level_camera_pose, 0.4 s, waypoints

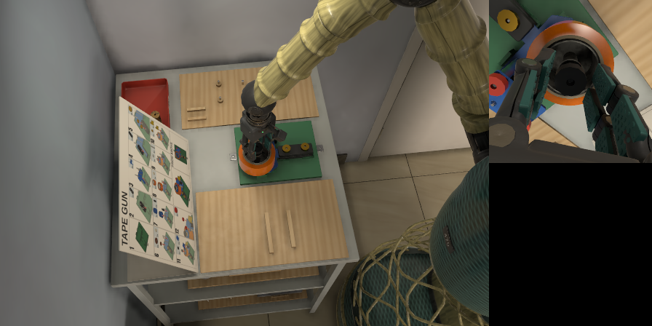R 24 1171 668, -1 100 0, -80 -1 -60, 44. Base. Camera 1286, -1 89 46, 100 1 0
R506793417499600500420499440044 B500500500

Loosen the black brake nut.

R506793417500600500402500522044
